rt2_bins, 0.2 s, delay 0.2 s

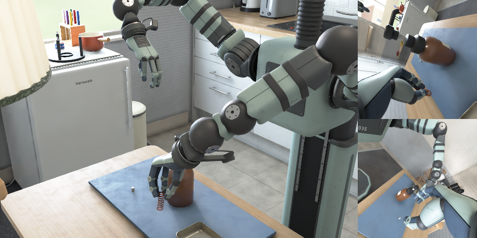R 449 -192 1081, 0 1 -100, 10 100 1, 44, tips 12 11 104, 20 67 105, 5 67 106, -8 34 55. L 563 30 895, 27 0 -96, -1 100 0, 3, tips 13 -30 104, 18 -42 104, 3 -50 106, -10 -42 102. Base. Camera 1004 659 1417, -56 -73 -40, -79 61 0

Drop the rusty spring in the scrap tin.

0 128 128 128 128 128 128 116 128 128 128 128 128 128 128 128 128 128 128 128 122 156 127 128 106 128 255 128 128 128 128 129 127 128 129 128 128 128 128 128 128 128
